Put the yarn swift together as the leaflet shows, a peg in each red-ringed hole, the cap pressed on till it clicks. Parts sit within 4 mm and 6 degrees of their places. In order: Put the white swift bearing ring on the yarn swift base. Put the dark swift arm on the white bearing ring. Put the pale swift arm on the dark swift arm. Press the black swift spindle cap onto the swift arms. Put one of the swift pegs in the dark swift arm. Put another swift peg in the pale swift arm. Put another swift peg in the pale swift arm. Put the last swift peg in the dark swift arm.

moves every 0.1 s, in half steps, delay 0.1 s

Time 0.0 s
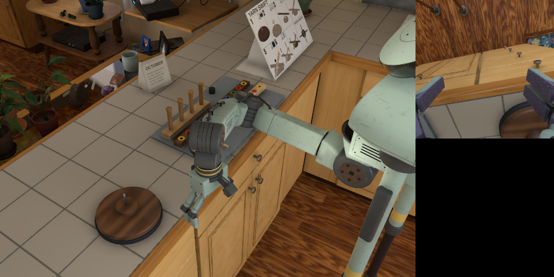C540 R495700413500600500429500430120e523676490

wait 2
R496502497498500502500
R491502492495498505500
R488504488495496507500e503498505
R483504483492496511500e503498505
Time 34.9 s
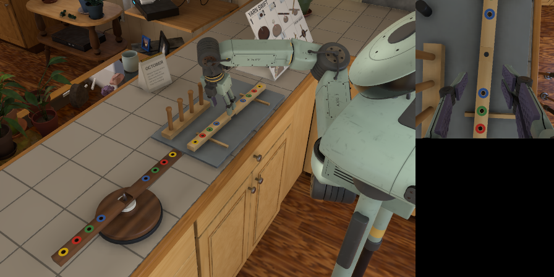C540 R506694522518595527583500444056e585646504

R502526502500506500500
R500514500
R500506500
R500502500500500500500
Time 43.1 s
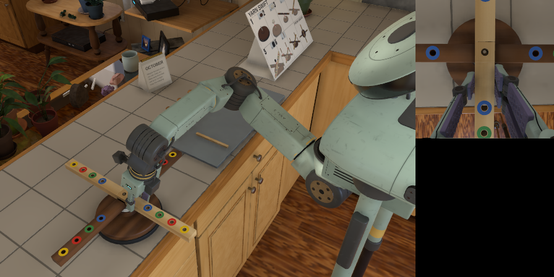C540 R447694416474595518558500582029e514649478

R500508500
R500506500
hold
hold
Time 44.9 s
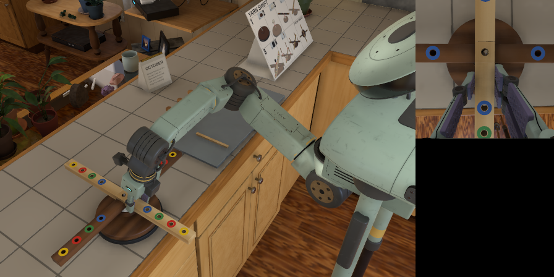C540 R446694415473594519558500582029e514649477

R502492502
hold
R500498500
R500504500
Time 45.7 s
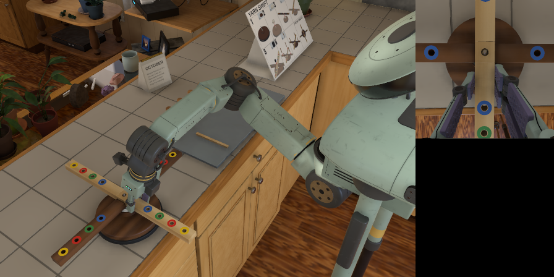C540 R447695416473595519558500582029e514649478

R500498500
R498492500
R498490500
hold
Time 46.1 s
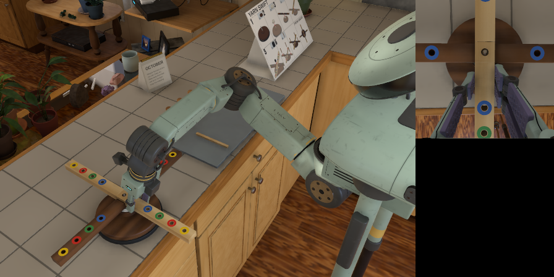C540 R446694416474595518558500582029e514649477

R500500500
R500506500
R500508500
R502508500
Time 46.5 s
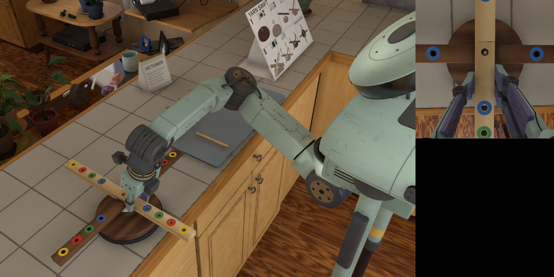C540 R446694416474595518558500582029e514649477

hold
R500506500
hold
hold
R502500500
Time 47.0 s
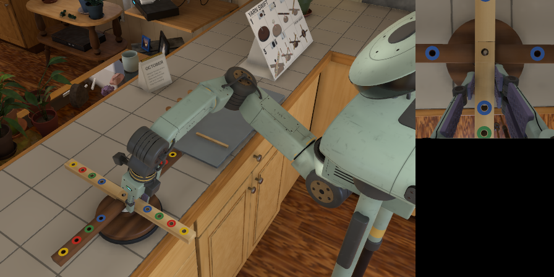C540 R446694416473594519558500582029e514649477

R502494500
R500490500
hold
R500500500
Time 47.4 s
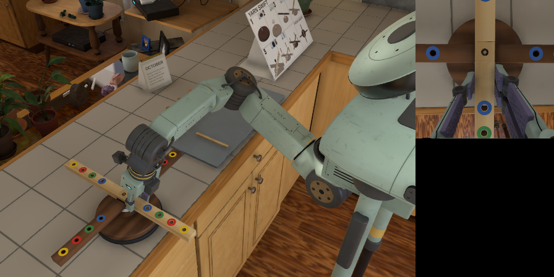C540 R446693416474595518558500582029e514648477

R500506500
R500508500
R500508500
R500506500
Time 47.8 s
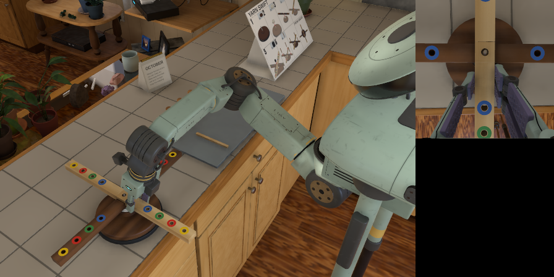C540 R446695416474595519558500582029e514649477

hold
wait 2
R500502500
R500506500
R500508500
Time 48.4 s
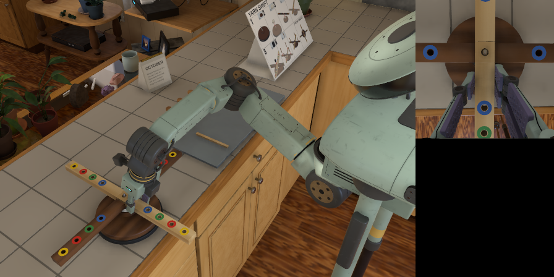C540 R446695416474595518558500582029e514649478

hold
hold
R502500498
hold
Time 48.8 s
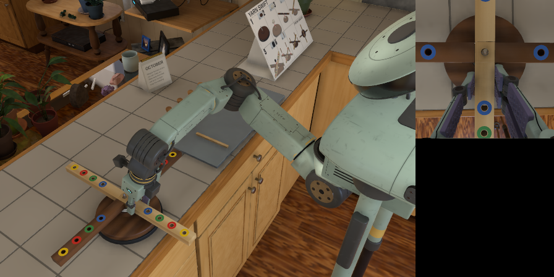C540 R446697416474595519558500582029e514650478

hold
R500500500500498500514
hold
R500500500500500500500
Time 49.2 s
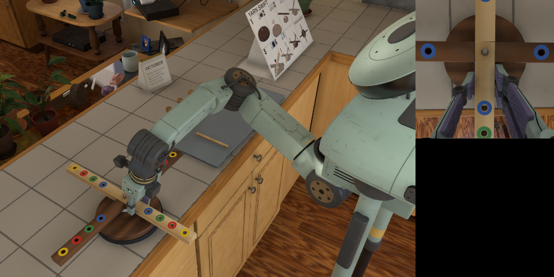C540 R447697416473595518557500582032e514650478

hold
hold
hold
R500484500
R500466502
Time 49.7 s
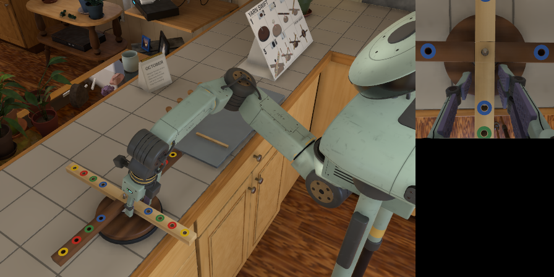C540 R447697416473595518557500582043e514650478

R503452507
R505448519500502500500
R513454543500504500500e526490523
R521464567500506500500
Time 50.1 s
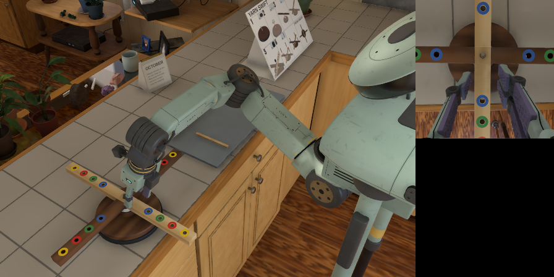C540 R447688417473595518558500582043e516646478

R529468588500508500500
R531468599502508500500
R533470601502508500500
R533472603500510500500
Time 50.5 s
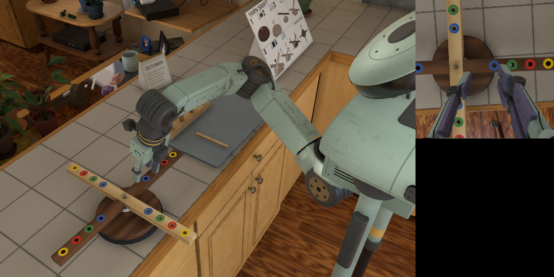C540 R452680434474594520562501579043e527645487

R533476603500510500500e563510546
R533478603502510498503e562512541
R533480603502508498500
R533482603500508500500
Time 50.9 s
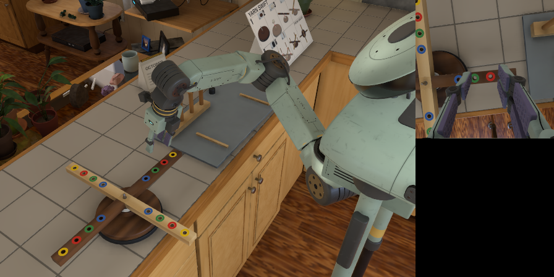C540 R460675456475594522567501575044e541647497

R534484605500510500500
R532488605502510500500
R532490605502510498500
R534494605502510498500e551518521
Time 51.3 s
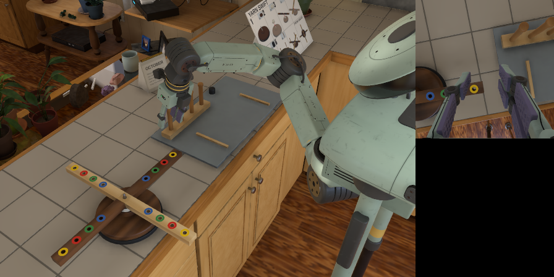C540 R467672478476594523571501570046e554649504

R534496605502510500500
R535498604502508500500
R534498605500510500500
R532500605500510500500
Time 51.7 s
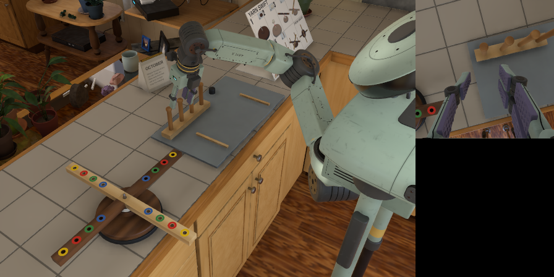C540 R474671501478594525576500565046e565653508

R534500607502510500500
R534502605502508500500
R534506605502508500500
R534510607502510500500e519518507
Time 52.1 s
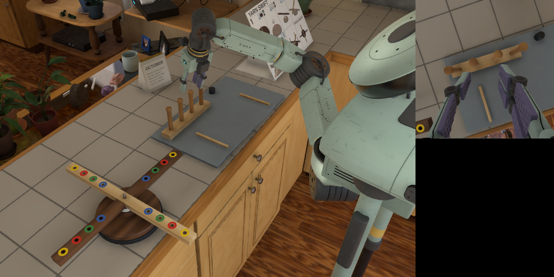C540 R481671523479594526580501560046e573655509

R532516605502510500500
R533522601502510500500
R533532599502510500500
R531540599502508500500
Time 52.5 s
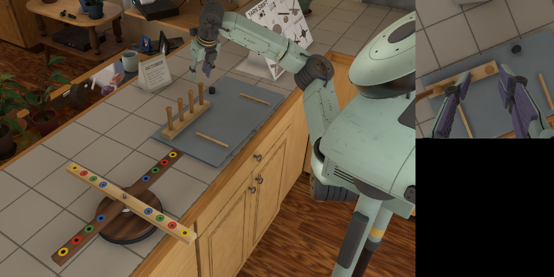C540 R488674545481594528584500555046e577659511

R529552592502508500500
R526562584502508500500
R522572571502506500500
R517574556502504500500
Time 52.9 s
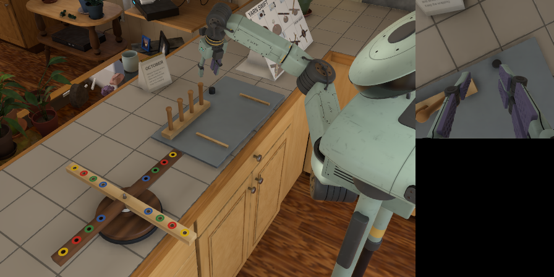C540 R495684564483594529587500549046e580664512

R510564534
R503550517502502500500
R499530504
R498518500
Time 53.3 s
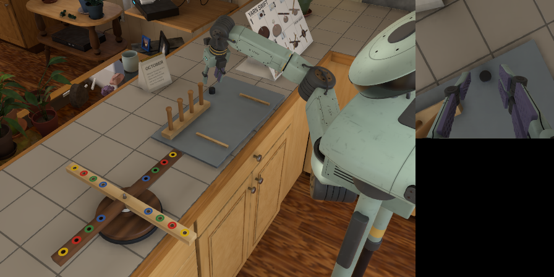C540 R497698573484594530588500548046e582671514

hold
hold
hold
R502506498
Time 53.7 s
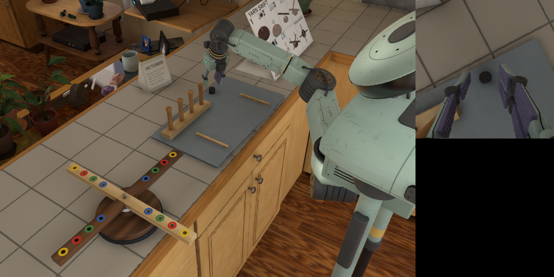C540 R497700573484594531588500547046e582673514

R502514498
R502526500
R500534500
R500532500
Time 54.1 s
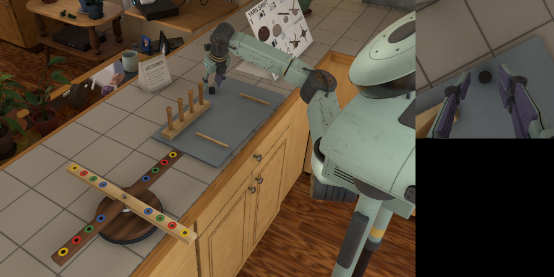C540 R497704573484594531588500547046e583674514

R502522500
hold
R500502500
hold
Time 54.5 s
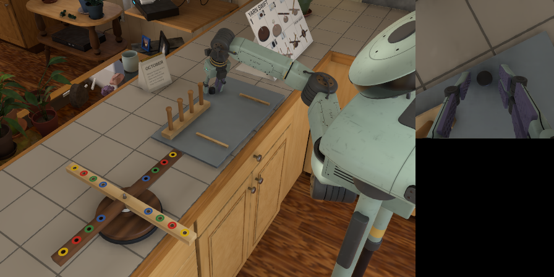C540 R498708573484594531588500547046e585677515

R500500500500500500460
R500500500500500500460
R500500500500500500460
R500500500500500500461
hold
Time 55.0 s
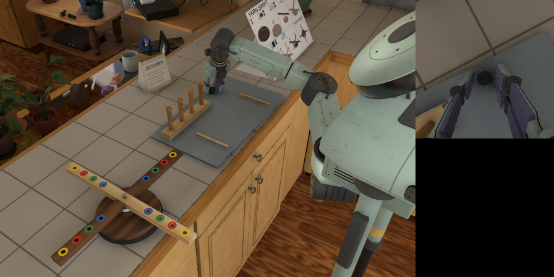C540 R497708573484594531588500547031e584677515

R500500500
hold
hold
hold
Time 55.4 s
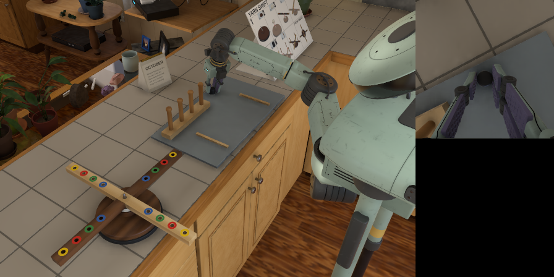C540 R497708573484594531588500547025e584677515

hold
hold
hold
R500484500
R501468496
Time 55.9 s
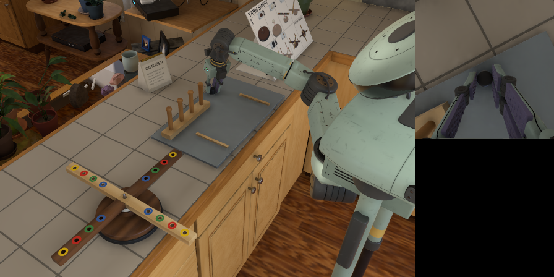C540 R497708573484594531588500547024e584677515

R503460482500496500500
R505464462500494500500e515490497
R509474435500488500500e533498496
R512484409498484500500e543508495
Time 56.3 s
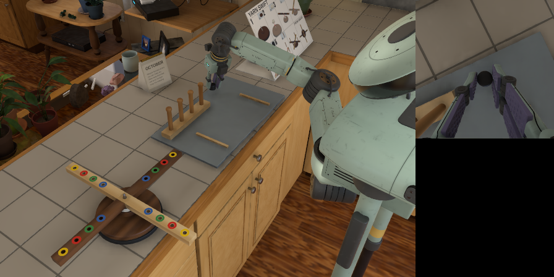C540 R498699565482594530586500551024e588674514

R514488395498482500500e546504494
R513490391498482500500e540502493
R509490388498480500500e532502493
R506488385498478500500
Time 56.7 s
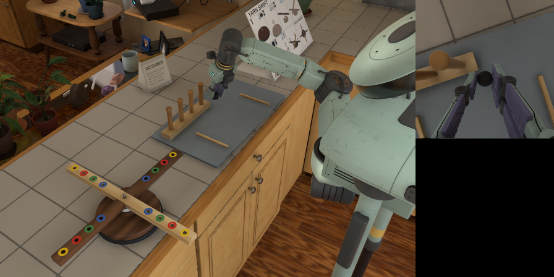C540 R501697545478593529579500561024e595674513

R501488389498480500500
R495488388498480500500e518466489
R491488387496478499500e508458489
R487488386496478497500
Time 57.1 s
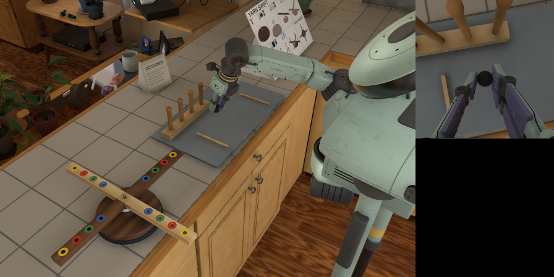C540 R501695522475593525569499572024e600672511

R481488387498478500500
R475488388498478500500
R469486389498476500500
R464486392498476500500
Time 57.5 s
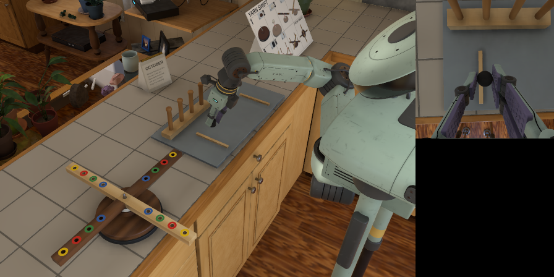C540 R497692498472594521557499582024e597666511

R458486393498478500500
R455486397498478500500
R449486398500478500500e417476500
R444488403500478502500e407484496
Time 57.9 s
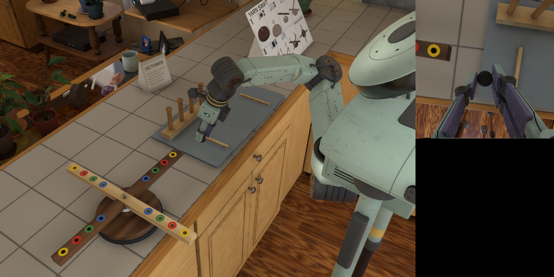C540 R488689476469594516543499590024e583660511

R438488404498478502500e396492492
R435488409498478500500e398484482
R428486410500478500500e399478474
R428486414500478502500
